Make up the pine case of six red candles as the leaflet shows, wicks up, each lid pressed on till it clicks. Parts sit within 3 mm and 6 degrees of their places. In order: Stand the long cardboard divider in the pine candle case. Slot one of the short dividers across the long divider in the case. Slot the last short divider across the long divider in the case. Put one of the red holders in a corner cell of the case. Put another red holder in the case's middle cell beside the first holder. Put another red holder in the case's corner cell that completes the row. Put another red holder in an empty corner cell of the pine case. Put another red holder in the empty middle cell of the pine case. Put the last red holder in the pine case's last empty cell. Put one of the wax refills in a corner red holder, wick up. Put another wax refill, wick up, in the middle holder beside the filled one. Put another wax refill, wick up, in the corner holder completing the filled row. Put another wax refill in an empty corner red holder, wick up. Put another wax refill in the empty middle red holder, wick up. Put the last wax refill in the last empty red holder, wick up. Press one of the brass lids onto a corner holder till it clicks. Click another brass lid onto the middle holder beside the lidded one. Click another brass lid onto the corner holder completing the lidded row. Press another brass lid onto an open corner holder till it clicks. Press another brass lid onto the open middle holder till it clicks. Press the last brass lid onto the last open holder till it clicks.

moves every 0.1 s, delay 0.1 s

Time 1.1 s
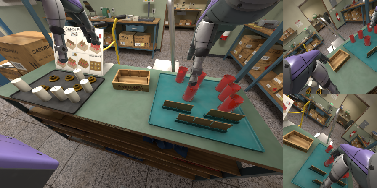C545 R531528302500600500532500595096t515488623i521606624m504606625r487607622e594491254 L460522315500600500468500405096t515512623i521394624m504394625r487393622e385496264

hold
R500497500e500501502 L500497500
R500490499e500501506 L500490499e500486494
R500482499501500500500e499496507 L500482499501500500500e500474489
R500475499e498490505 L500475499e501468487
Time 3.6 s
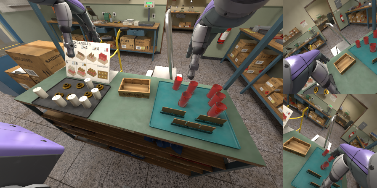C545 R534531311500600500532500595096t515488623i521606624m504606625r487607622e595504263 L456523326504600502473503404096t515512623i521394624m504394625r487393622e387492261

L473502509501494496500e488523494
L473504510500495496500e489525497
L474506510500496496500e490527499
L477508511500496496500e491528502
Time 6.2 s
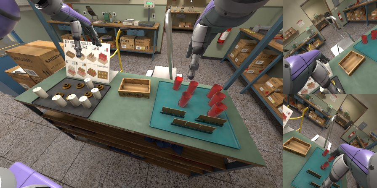C545 R534530311500600500532500595096t515488623i521606624m504606625r487607622e595505264 L447534349500600500468500405096t515512623i521394624m504394625r487394622e388524285

Lr502560452
Lr504536447
Lr502508469
Lr500501490
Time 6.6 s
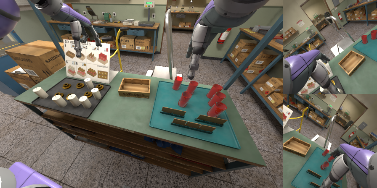C545 R534530311500600500532500595096t515488623i521606624m504606625r487607622e595505264 L447534349500600500468500405096t515512623i523394624m506394625r490460573e388524285

Lr500500496
R503501498e504495494 L503501499t500496501i501507501m500504500
R511502494500501500500e510492486 L511506496t500490501i501513501m500510500
R522503488500502500500e518492477 L522511492t500489501i500514501m500512500
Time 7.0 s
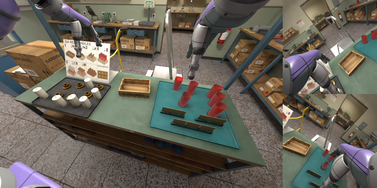C545 R535531310500600500533500595096t515488623i521606624m504606625r487607622e597503261 L448535348500600500468500405096t515510624i524399625m506396625r490460567e389524285

R532506483500503500500e525493466 L532517488501500500500t500488500i500512500m500512500
R539508479500503500500e529501461 L538521486t500488500i500512500m500512500
R543507477500503500500e529511460 L541522485501499500500t500487500i500511500m500512500
R544507476500503500500e529517457 L543523484t500486500i500511500m500512500
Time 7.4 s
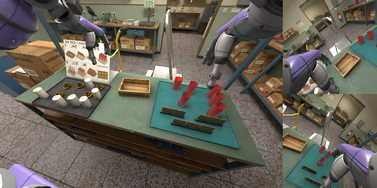C545 R548533304500600500536500593096t515488623i521606624m504606625r487607622e606502249 L460542344500600501468501405070t515497624i524413626m506409625r490460566e391525289

R545508476499503500500e525518455 L544524484t500488500i500512500m500512500
R545508476499504500500e522518452 L544523484501500499500t500490500i500512500m500512500
R545508476500504499500e519519449 L543523484501499499500t500491500i500512500m500512500
R545508476500504499500 L543524483501499500500t500491500i500506500m500511500
